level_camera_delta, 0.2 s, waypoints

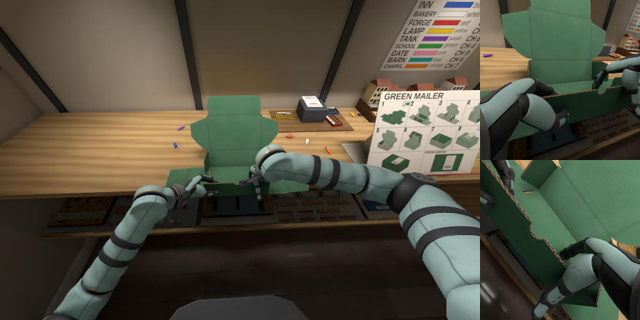R 55 491 340, 1 99 -16, -20 16 97, 81, tips 13 -16 99, 18 88 105, 4 90 105. L -74 476 314, 79 62 4, 5 0 -100, 4, tips 15 -37 99, 17 -54 103, 3 -53 102. Base. Head -3 39. Camera 1364, 1 72 69, 100 -1 0

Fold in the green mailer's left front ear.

R501509498495500500496t500502501i500502500m501492502 L500501504500500500496t500490497i500509498m500506500 B500500500
